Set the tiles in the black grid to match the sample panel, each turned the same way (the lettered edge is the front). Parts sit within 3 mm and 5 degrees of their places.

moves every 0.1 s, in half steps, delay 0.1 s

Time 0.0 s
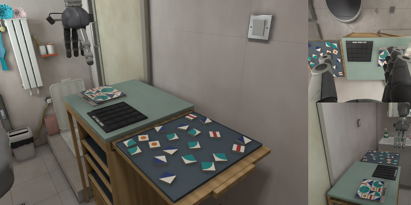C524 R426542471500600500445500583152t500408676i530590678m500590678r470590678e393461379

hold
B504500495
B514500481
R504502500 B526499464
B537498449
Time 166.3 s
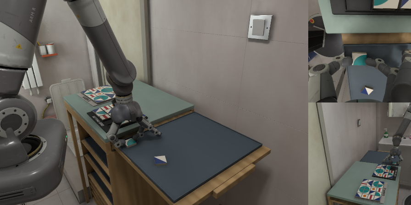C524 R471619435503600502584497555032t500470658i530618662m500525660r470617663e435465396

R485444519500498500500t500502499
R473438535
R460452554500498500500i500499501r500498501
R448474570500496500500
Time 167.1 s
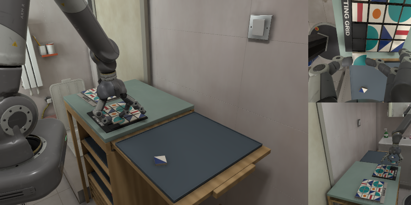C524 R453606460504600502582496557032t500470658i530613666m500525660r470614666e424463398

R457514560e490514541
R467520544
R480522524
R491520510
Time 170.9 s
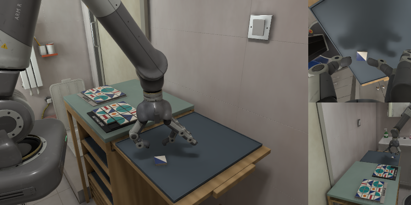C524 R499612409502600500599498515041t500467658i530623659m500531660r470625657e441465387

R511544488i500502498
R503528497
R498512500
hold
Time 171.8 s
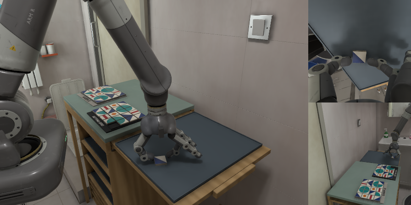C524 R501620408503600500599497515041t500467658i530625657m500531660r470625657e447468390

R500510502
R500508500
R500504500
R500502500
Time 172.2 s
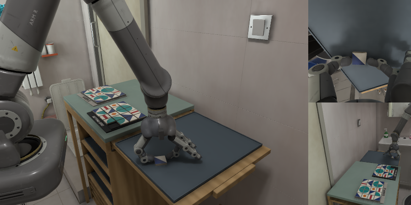C524 R501621408503600500599497515041t500467658i530625657m500531660r470625657e448469391

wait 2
Rt500505500m500495500
Rt500506500
Rm500495500
Rt500504500m500495500
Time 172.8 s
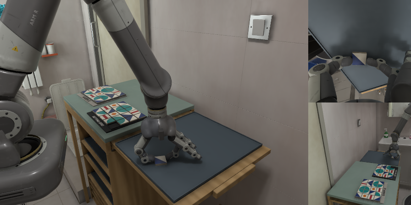C524 R501622408503600500599497515033t500471658i530625657m500527660r470625657e448469391

Rt500498499m500499499
Rt500499499i500496503m500497498r500496503
Ri500494505r500494505
R500498500t500502499i500493506m500497499r500493506
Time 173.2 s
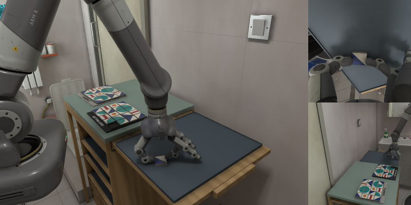C524 R501622408503600500599497515032t500470658i530621659m500525660r470621660e448469391

R500492500i500494505r500494505
R498476501i500494504m500498500r500494504
R495458505i500496503
R480440522500494500500
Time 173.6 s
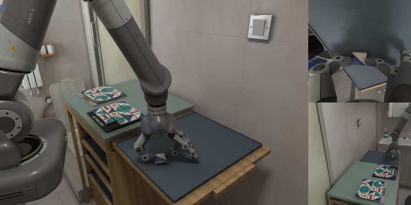C524 R500616408503600500599497515032t500470658i530614665m500526660r470614665e444466389

R464436541500486500500i500499501m500497499r500499501
R445454557500482500500
R436478569500480500500
R433494576500478500500
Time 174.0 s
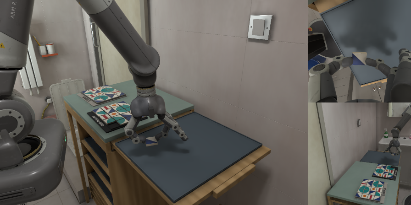C524 R489606420504600501596496528032t500470658i530614666m500526660r470613666e432462386

R428498578500478502500
R429500576500480502500
R431500576502480500500
R430500578502480500500
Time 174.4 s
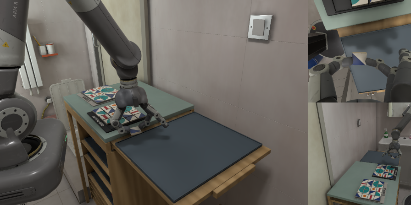C524 R473606438504600501590496543032t500470658i530614666m500526660r470613666e427462389

R431500576502480500500
R431502574502480500500
R433504573502482500500
R442512562502488500500
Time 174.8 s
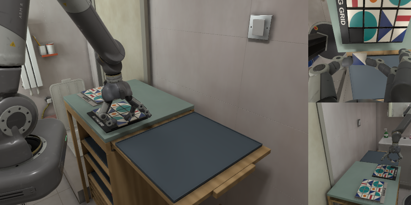C524 R458607455504600502583495556032t500470658i530614666m500526660r470613666e425463396

R456522547500494500500
R475524529
R489520512
R498512501
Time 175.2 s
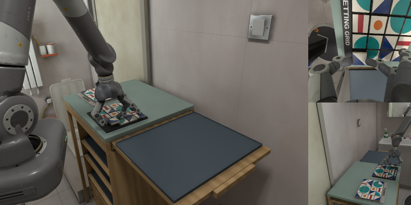C524 R451611462504600502581495558032t500470658i530614666m500526660r470613666e425465403

hold
R500500500502500500500
R500498500
hold
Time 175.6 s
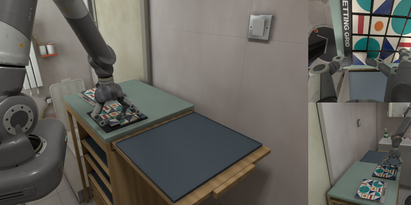C524 R451612462504600503581495558032t500470658i530614666m500526660r470613666e426465403

hold
hold
R500506500
R500512500
R500512500
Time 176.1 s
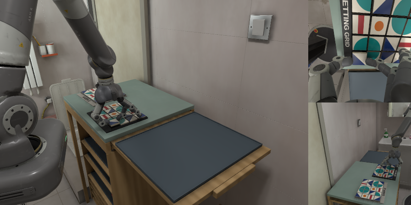C524 R451613462504600503581495558032t500470658i530614666m500526660r470613666e426466404

R500510498500498500500
hold
R500502500
hold
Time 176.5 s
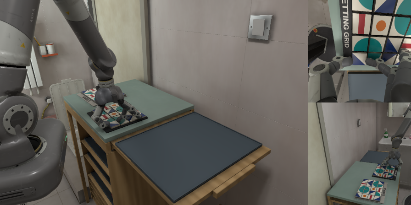C524 R451615462504600503581495559032t500470658i530614666m500526660r470613666e427466405

hold
Rt500501500
R498500500m500499500
Rt500499500m500501500
R500498500t500498500m500503500
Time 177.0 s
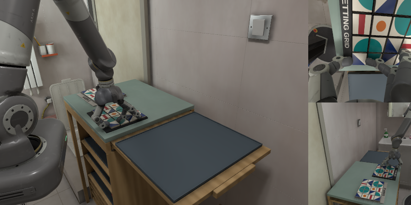C524 R451615462504600503581495559032t500470658i530614666m500526660r470613666e427466405

R502482500t500496500m500504500
R501462502t500492502i500504497m500510503r500505497
R503438507t500492504i500508494m500510505r500508494
R506422516i500509493r500508493
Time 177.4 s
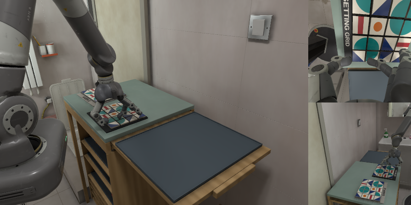C524 R451607463504600503581495559047t500464660i530617663m500534663r470618663e424464399

R510414527i500507494r500505495
R514416538r500505496
R518422547
R519430552
